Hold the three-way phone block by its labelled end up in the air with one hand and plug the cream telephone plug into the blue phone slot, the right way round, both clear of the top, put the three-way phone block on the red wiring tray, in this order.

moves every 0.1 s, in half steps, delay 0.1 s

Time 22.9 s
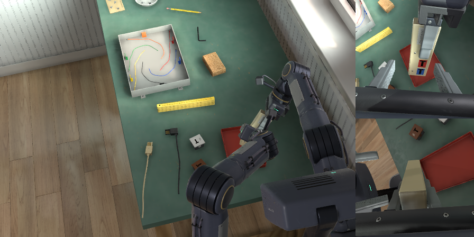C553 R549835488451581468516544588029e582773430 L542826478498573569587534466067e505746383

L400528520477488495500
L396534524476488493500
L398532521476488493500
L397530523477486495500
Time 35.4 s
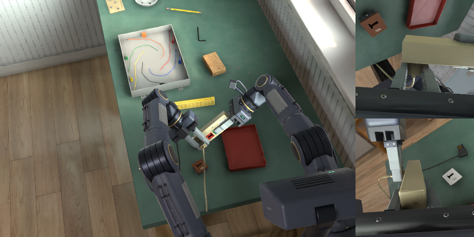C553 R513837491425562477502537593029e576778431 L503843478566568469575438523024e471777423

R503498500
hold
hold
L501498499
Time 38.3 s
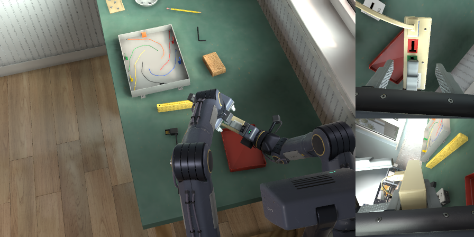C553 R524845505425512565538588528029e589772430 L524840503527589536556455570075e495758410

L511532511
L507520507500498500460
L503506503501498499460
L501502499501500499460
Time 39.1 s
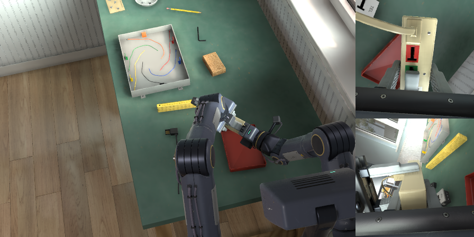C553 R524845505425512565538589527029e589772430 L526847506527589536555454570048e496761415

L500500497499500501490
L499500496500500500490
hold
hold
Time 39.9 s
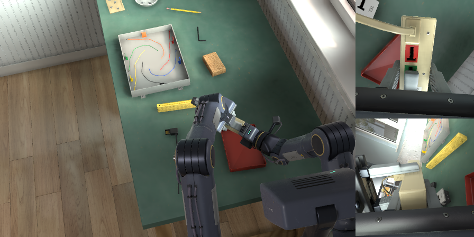C553 R524846505425512565538589527029e589772430 L526847506527589536555454570047e496761415

hold
hold
hold
hold
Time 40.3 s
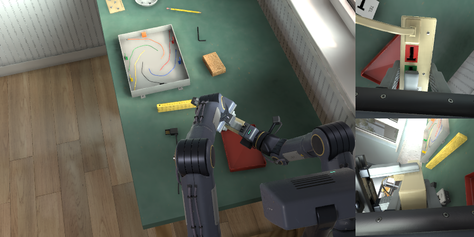C553 R524846505425512565538589527029e589772430 L526847506527589536555454570047e496761415

hold
hold
hold
hold
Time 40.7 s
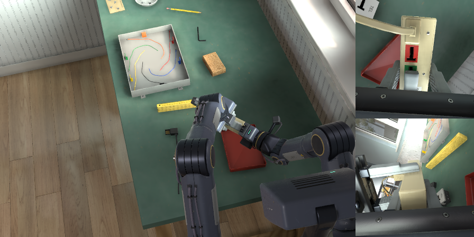C553 R524846505425512565538589527029e589772430 L526847506527589536555454570047e496761415

hold
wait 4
R503496500500502500526
hold
hold
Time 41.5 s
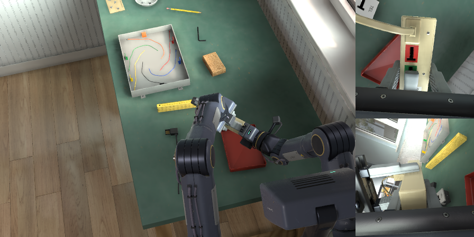C553 R524846505425512565538589527029e589772430 L526847506528589536555454570047e496761415

hold
hold
hold
R500500497 L501496499
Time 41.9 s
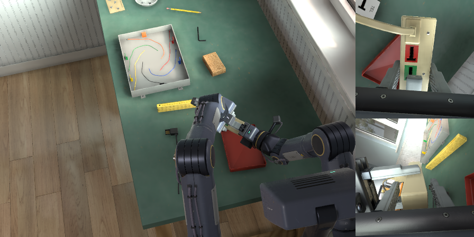C553 R524845505425512566538589527055e589772430 L526847506527589536555455570047e496761415

hold
R504498493
R513496487
R529494476
R548492460
R563490444
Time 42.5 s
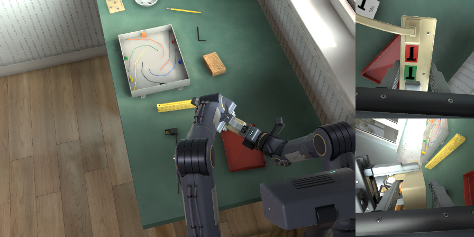C553 R527845503426512566538589527055e590770429 L526847506527589536555455570047e496761415

R574488435
R580486432e546470472
R580486430e546472470
R578486431e548476468 L503500497500504503500
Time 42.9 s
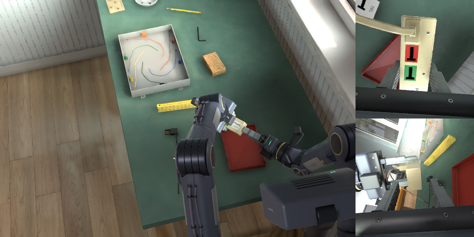C553 R542843490426512566538589527055e600764424 L526847506527589536555455570047e496761415

R578488431 L506504494499508507500
R580488432 L514512491497516511500
R580488432 L520520488496526518500
R575488434 L525528486495536523500
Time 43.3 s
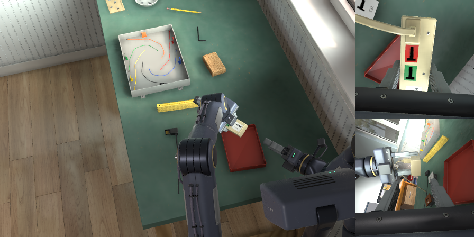C553 R558840476426512566538589527055e611758416 L527849505525591533561458567047e498762416

R570488437 L528532483493542527500
R554490450 L529534481492544528500
R538494467 L529534481492544528500
R520498483 L528534483492544528500
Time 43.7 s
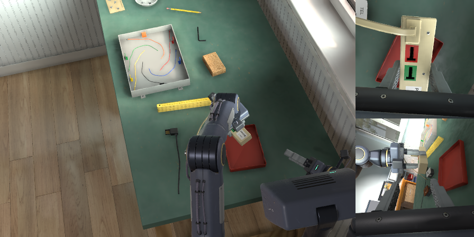C553 R572838463426512566538589527055e621755407 L533856502516596523584475547047e504765420

R506498491 L527538484493544530500
L525548486495538526500
L517558488496526518500
L510556493497516511500
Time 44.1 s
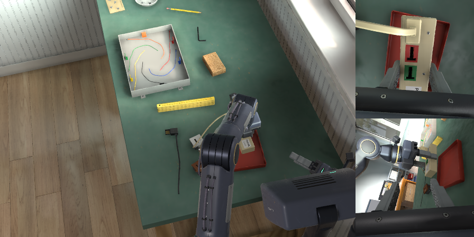C553 R575838461426512566538589527055e622754406 L539864499502599515598495520047e513771424

L504544496499508504500
L500524497
L497510497
hold
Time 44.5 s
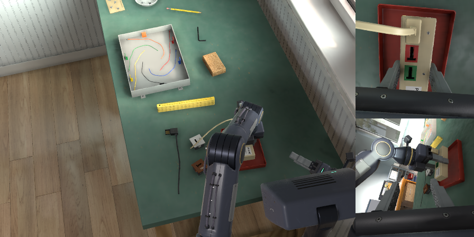C553 R575838461425512566538589527055e622754406 L540874498498599513599500512047e517775428

hold
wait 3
L499496499
R500500500 L496496499
hold
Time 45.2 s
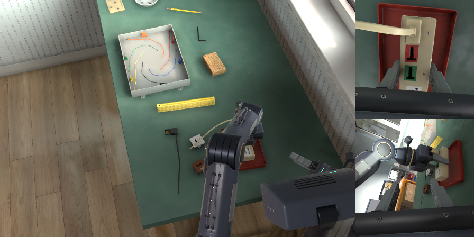C553 R575838461425512566538589527055e622754406 L540874498498599513599500512047e517775428

hold
hold
L500506497
L500514497
L499524499
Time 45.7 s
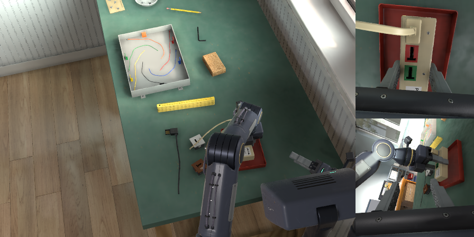C553 R575838461425512566538589527055e622755406 L540875498498599513599500512047e517775428

L500528500
L499524499
L499514499500502500523
L499506499
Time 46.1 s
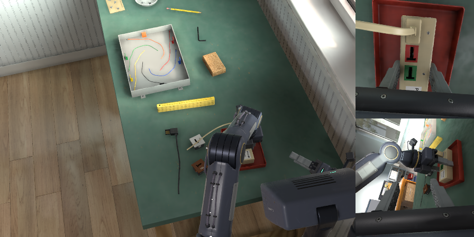C553 R575838461425512566538589527055e622755406 L540880498498599513599500512047e517778430

hold
hold
hold
hold
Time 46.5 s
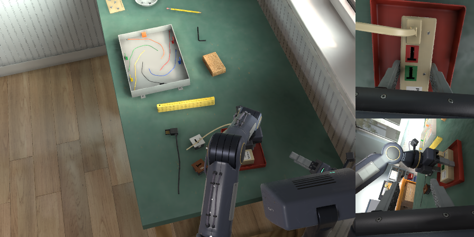C553 R575838461425512566538589527055e622755406 L540881498498599513599500511057e517778430

hold
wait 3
L497488497501500499500
L497474494
L498452490
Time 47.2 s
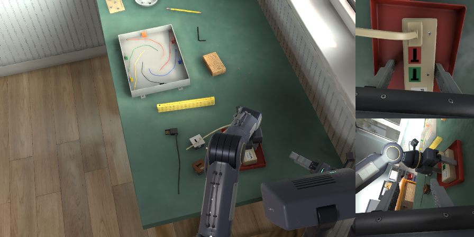C553 R575838461425512566538589527055e622755406 L540881498499599513599500511070e517778430

L501434484
L503418477
L502412469
L504416467
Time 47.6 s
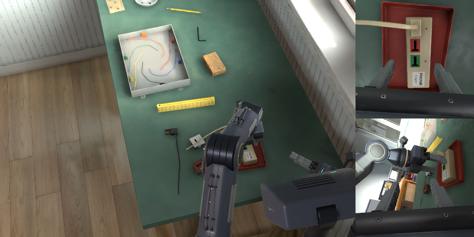C553 R575838461425512566538589527055e622755406 L540868495499599514599499511070e515770424

L502426469
L503450477
L500468486
L500486492
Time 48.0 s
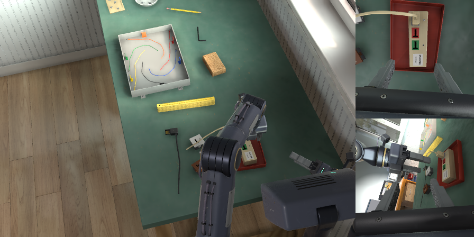C553 R575838461425512566538589527055e622755406 L541853490499599514599499512070e513762416

hold
L500498497
hold
hold
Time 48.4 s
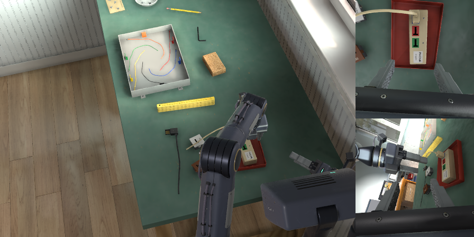C553 R575838461425512566538589527055e622755406 L541851489499599514599500512070e512762415

hold
hold
hold
hold
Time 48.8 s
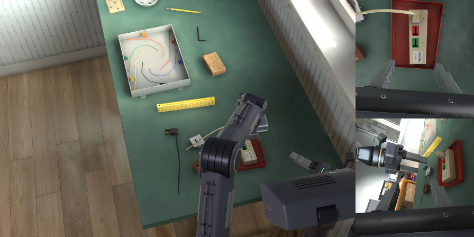C553 R575838461425512566538589527055e622755406 L541851489499599514599500511070e512762415

hold
hold
hold
hold
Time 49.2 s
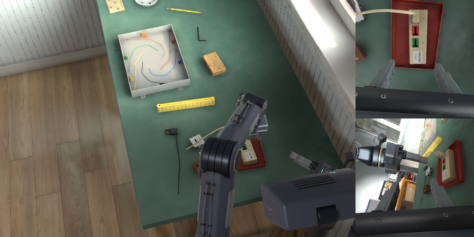C553 R575838461425512566538589527055e622755406 L541851489499599514599500511070e512762415

done
